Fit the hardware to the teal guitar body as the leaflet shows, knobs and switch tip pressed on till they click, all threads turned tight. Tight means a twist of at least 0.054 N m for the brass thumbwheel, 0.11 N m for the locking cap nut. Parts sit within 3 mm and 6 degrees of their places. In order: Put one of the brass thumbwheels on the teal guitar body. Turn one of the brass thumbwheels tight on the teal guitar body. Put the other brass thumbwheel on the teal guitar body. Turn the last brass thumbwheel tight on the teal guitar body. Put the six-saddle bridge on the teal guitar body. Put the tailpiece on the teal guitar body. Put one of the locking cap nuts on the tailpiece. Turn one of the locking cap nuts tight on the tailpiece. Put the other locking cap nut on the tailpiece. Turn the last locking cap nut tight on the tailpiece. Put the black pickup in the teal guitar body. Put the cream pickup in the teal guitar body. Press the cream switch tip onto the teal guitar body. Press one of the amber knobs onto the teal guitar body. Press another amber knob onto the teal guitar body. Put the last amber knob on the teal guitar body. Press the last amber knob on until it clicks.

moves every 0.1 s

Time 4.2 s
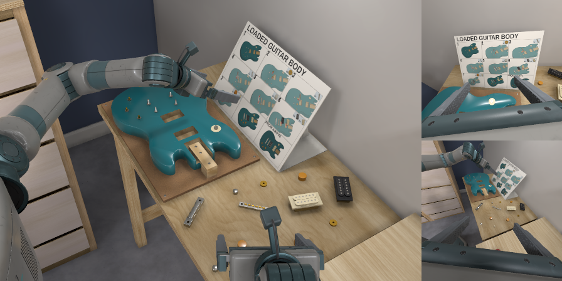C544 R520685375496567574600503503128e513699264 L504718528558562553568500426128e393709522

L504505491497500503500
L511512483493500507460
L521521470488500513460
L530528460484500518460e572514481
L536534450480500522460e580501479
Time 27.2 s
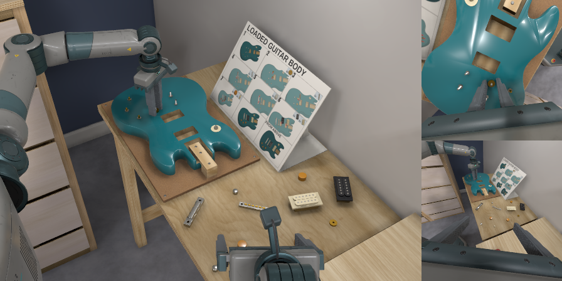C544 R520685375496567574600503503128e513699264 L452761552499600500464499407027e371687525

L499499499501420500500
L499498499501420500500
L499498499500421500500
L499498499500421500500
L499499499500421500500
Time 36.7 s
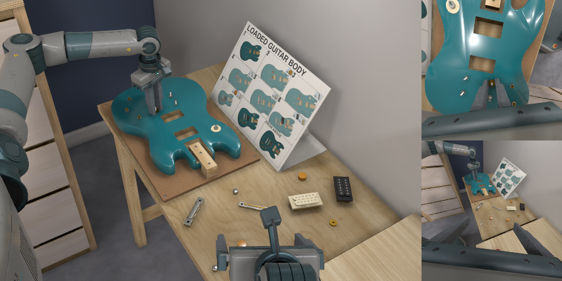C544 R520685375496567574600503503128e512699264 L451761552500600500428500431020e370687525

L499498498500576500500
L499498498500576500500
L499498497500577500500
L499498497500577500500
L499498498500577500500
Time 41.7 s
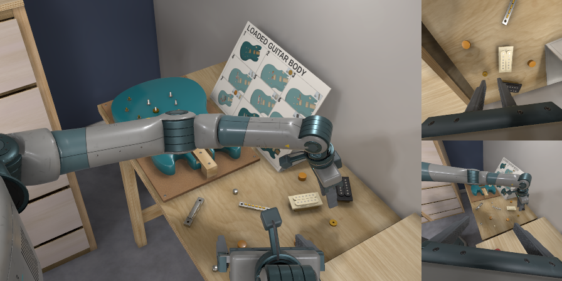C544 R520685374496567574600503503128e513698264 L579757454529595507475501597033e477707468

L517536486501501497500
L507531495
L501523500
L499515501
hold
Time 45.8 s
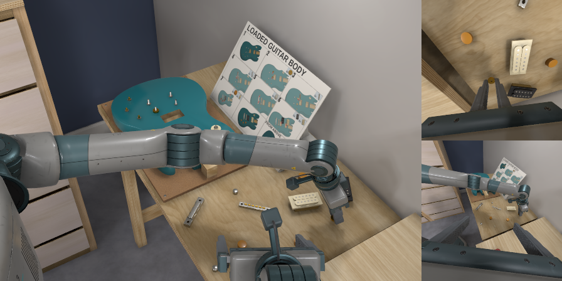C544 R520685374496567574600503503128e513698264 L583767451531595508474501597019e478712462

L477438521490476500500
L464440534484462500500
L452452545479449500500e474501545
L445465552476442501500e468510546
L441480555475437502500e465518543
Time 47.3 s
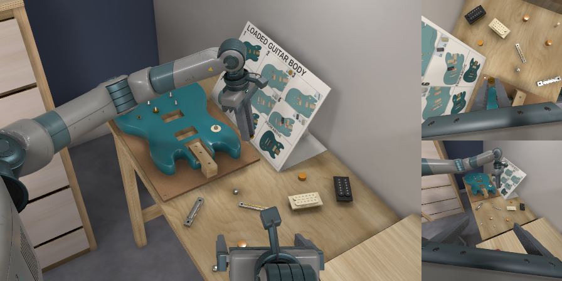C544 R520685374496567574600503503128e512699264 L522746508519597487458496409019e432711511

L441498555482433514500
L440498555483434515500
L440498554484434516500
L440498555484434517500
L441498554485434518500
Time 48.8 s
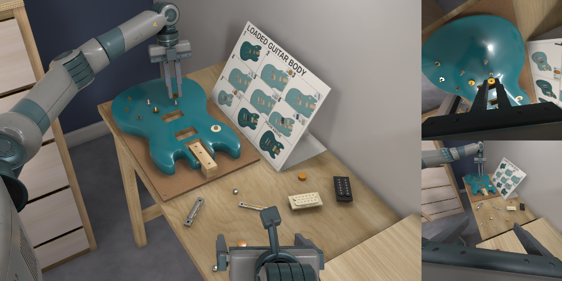C544 R520685375496567574600503503128e512699264 L468752560508595468597500524019e400699523

hold
L499502499
hold
hold
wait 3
L500498497
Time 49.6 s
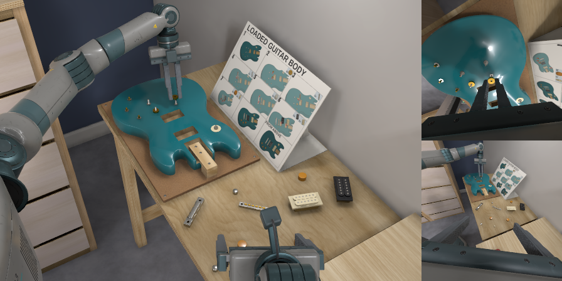C544 R520685375496567574600503503128e512699264 L468753560508595469597500524019e400700523

hold
hold
hold
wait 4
L499500498
L500502498
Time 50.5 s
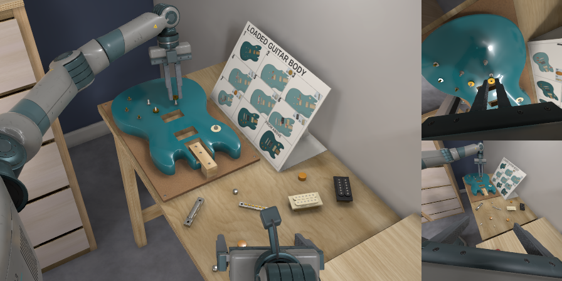C544 R520685375496567574600503503128e512699264 L468754559508595469597500524019e400700523

L500503498
L500503499
L499504499
L499504499
L499503498
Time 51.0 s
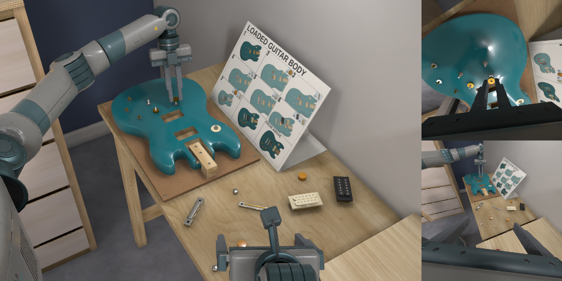C544 R520685375496567574600503503128e512699264 L468756560508595469597500524019e400701523

hold
L499500498
hold
hold
L499503499
L499507499
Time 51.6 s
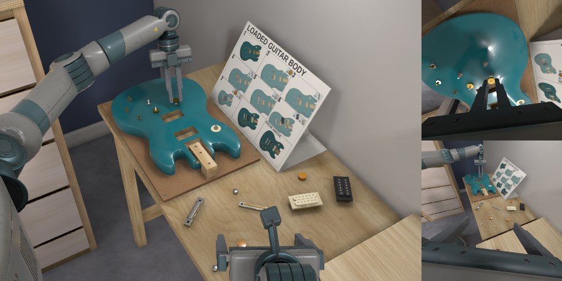C544 R520685375496567574600503503128e512699264 L468757559508595469597500524019e400701523

L499509499
L499507498
L499504498
L499501498500500500510
L499499498500500500507
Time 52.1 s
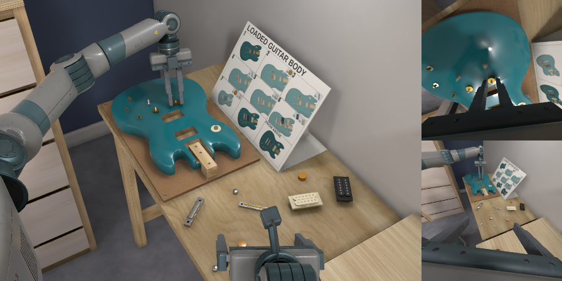C544 R520685375496567574600503503128e512699264 L468759559508595469597500524030e400702523

hold
hold
L499499499501500500500
L499499500506500501500
L498499501512500503500
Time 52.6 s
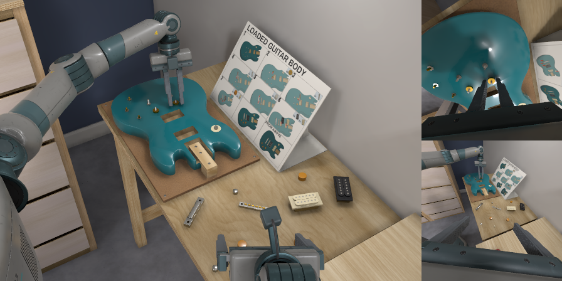C544 R520685375496567574600503503128e512699264 L468759560507596471597500524027e399702523

L498499501516500504500
L498499502519500504500
L499499502519500504500
L499500502519500504500
L499500501514500503500
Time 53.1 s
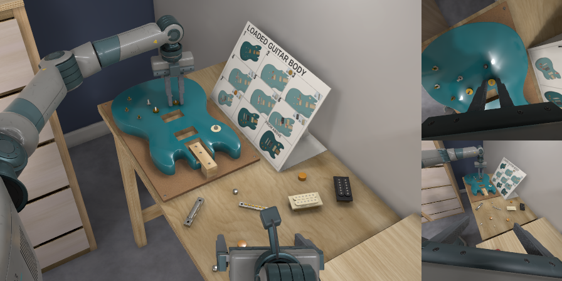C544 R520685375496567574600503503128e512699264 L468760561501600495597500524027e392700524

hold
hold
L499498499
hold
L499498499500500500489
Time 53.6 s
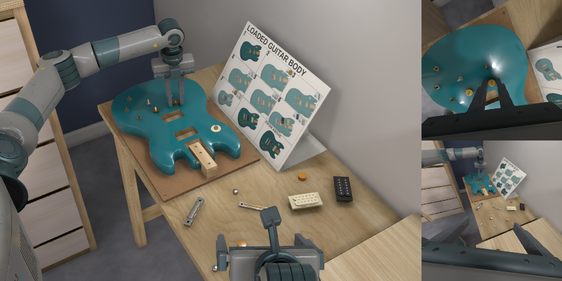C544 R520685375496567574600503503128e512699264 L467760561500600500597500524026e391700524

hold
hold
hold
L499498499500500500495
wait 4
L498498500
hold
hold
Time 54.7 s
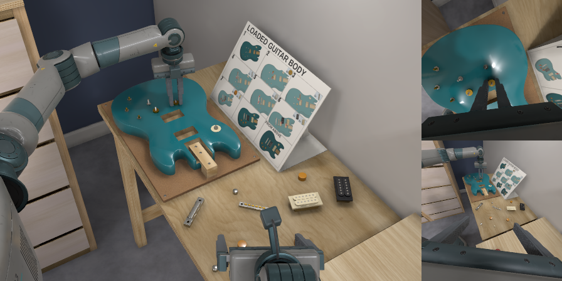C544 R520685375496567574600503503128e512699264 L468760561500600500597500524019e391700524

L498499500500523500500
L498500500500546500500
L498500499500566500500
L498500499501574500500
L498500499501577500500
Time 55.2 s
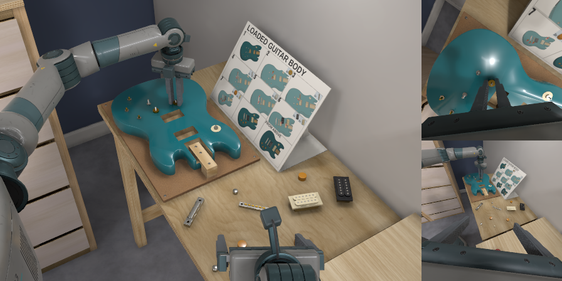C544 R520685375496567574600503503128e512698264 L468760561500600500591500458019e391699524

L498500499500578500500
L498500499500578500500
L498500499500578500500
L498500499500578500500
L498500499500579500500
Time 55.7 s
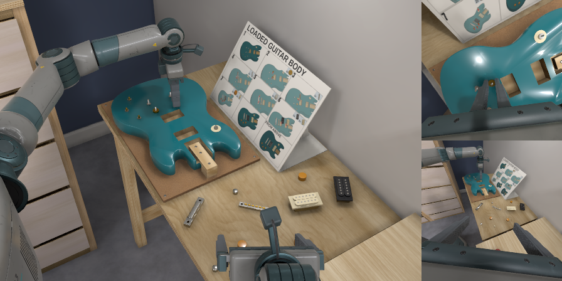C544 R520685375496567574600503503128e512699264 L468760561500600500510500400019e390698525

L498500499500579500500
L498500499501579500500
L498500499501578500500
L498499499501578500500
L498499499500578501500
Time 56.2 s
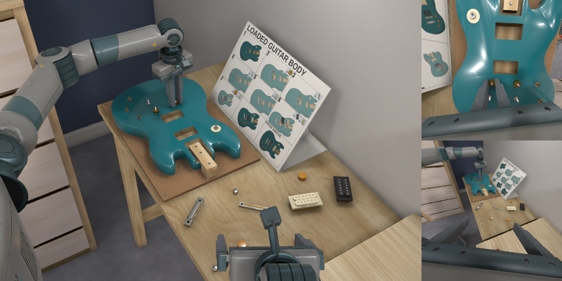C544 R520685375496567574600503503128e513699264 L468760561501600500419500442019e390698525

L498499499500579501500
L498499499501579501500
L498499499501578500500
L498499499501578500500
L498499499500578500500
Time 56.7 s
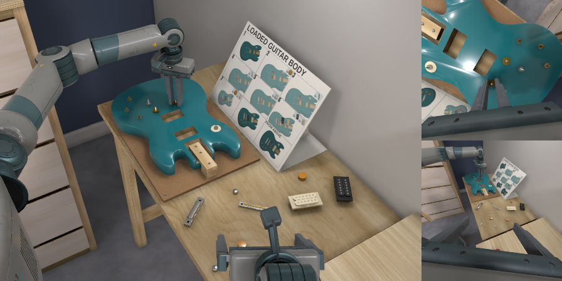C544 R520685375496567574600503503128e512698264 L468760561500600500409500542019e390697525

L498499499500574500500
L498499499500555500500
hold
hold
hold
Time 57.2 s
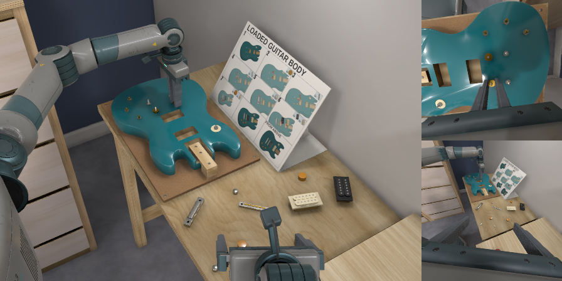C544 R520685375496567574600503503128e512698264 L468760561501600500447501585019e390697525

hold
hold
L498499499500500501510
L498499499501500501508
hold
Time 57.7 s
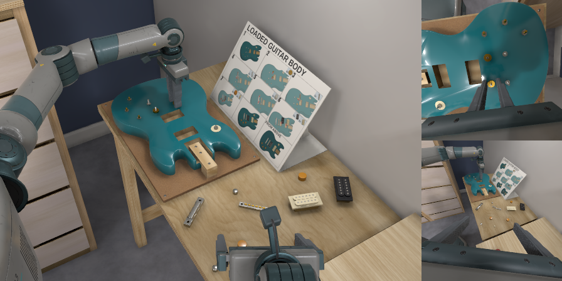C544 R520685375496567574600503503128e512699264 L467760562500600500448500585027e390697525

hold
L500498498500496500500
L500498498500476499500
L500499499500453499500
L499499499500435500500
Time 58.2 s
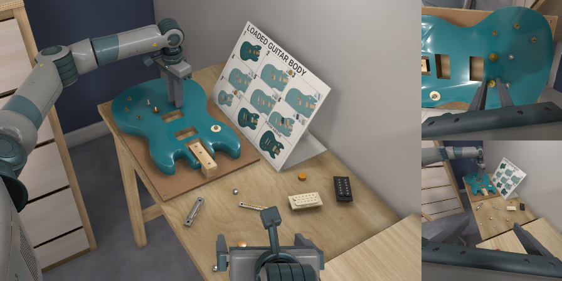C544 R520685375496567574600503503128e512699264 L467760561500600500426500568027e390697525

L499499499500426500500
L499499498500423500500
L499499499500421500500
L499498499500421500500
L499498499500420500500
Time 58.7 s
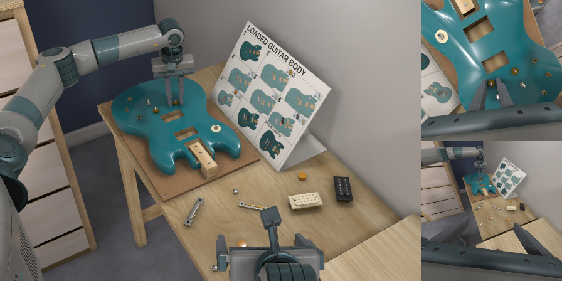C544 R520685375496567574600503503128e512699264 L467760561500600500404500471027e390698525

L499498499500421500500
L499498498500421499500
L499498499500421499500
L499499499500420500500
L499499499500420500500
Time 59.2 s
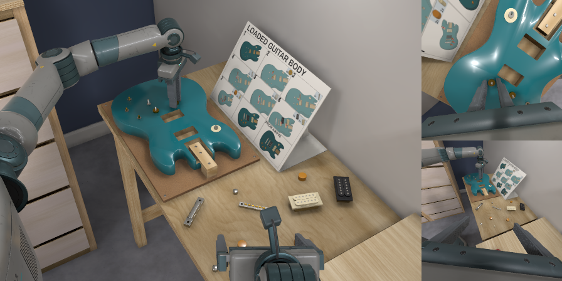C544 R520685375496567574600503503128e512699264 L467760561500600500479500402027e390698525

L500499499500420500500
L500498498500421500500
L499498498500421500500
L499499498500421500500
L499499499500421500500
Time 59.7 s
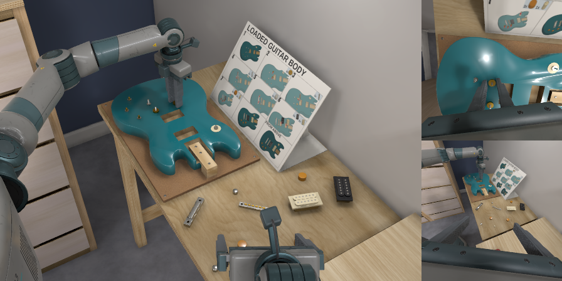C544 R520685375496567574600503503128e512699264 L467760561500600500576500435027e390699524

L499499499500421500500
L500498499500420500500
L500498499500420500500
L499498498500421500500
L499499499500421501500
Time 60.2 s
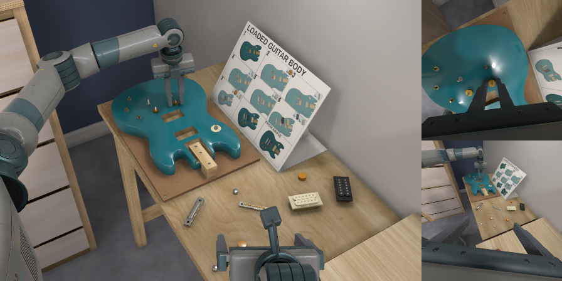C544 R520685375496567574600503503128e512699264 L467760561500600500594500535027e391701524

L499499499500421501500
L499499499500420500500
L499499499500420500500
L499498499500421500489
L499498498500438500500
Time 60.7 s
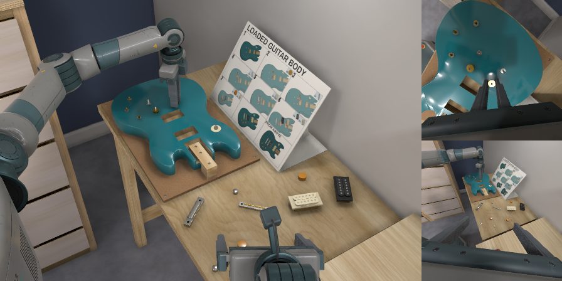C544 R520685375496567574600503503128e512699264 L467760561500600500515500599019e391702524

L499498499500462500500
L499498499500499500500
L499498499500533500496
L499498499500558500500
L499498499500572500500
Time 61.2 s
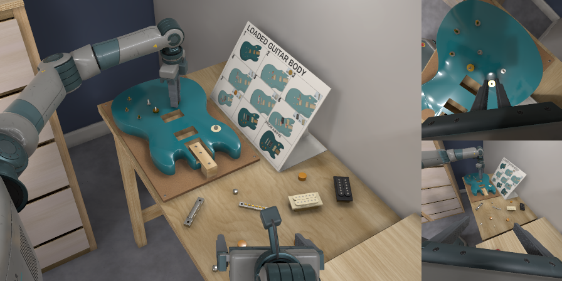C544 R520685375496567574600503503128e512699264 L467760561500600500532500595019e391702524

L499498499500577500500
L499498499500579500500
L499498498501579500500
L499498498501579500500
L499498498500579500500
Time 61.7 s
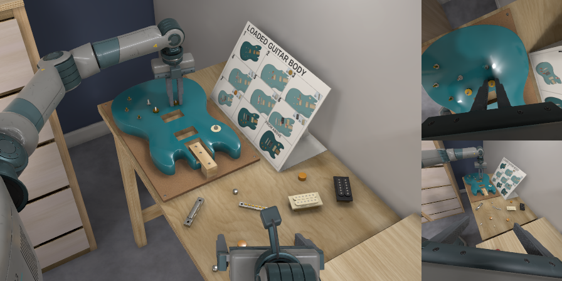C544 R520685375496567574600503503128e512699264 L467760562500600500598500519019e391701524

L499498498500579500500
L498498498500579500500
L498498498500580500500
L498498498500580500500
L498498498500580500500
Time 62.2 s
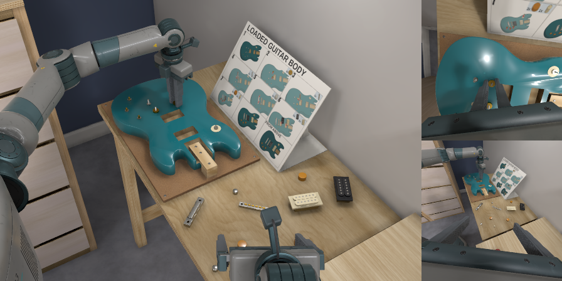C544 R520685375496567574600503503128e512699264 L468760561500600500564500423019e391699524

L498498498500579500500
L498498498500579500500
L498498499500579501500
L498498499500579501500
L498498499500579500500
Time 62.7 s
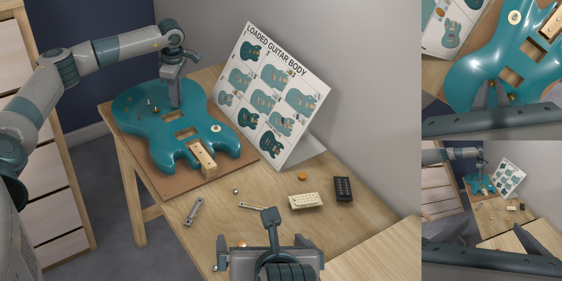C544 R520685375496567574600503503128e512699264 L468760561500600500464500407019e391699525

L498498499500579500500
L498498499501580500500
L498498499501580500500
L498498499501580500500
L498498500500579500500
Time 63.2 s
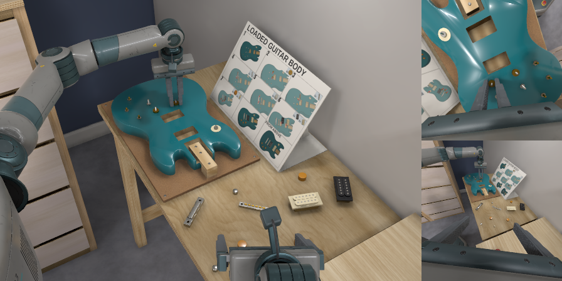C544 R520685375496567574600503503128e512698264 L468761561500600500401500487019e390698525

L498498500500579500500
L498498500501579500500
L498498500501579500500
L499498500501569500500
L499498499501546500500
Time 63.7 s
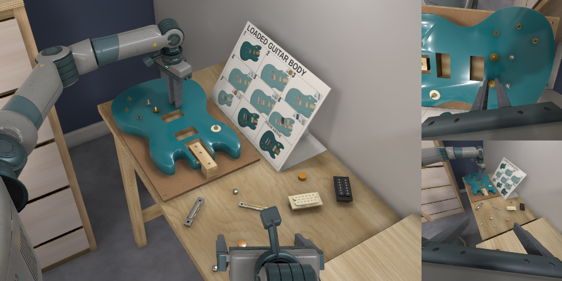C544 R520685375496567574600503503128e512699264 L467761561500600500437500578019e390697525

L499498499501524500500
hold
hold
L499498499500501500500
hold
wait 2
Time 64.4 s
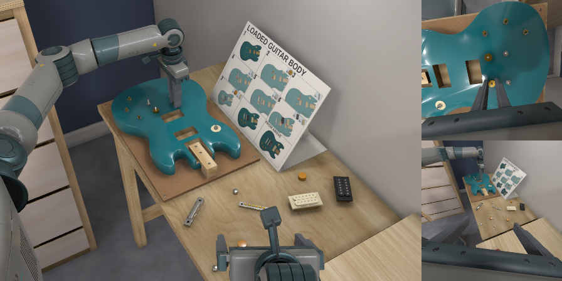C544 R520685375496567574600503503128e512699264 L467761561500600500448500585019e390697525

L499498499500500500510
L499498499500500500508
hold
hold
L499498499500489500500
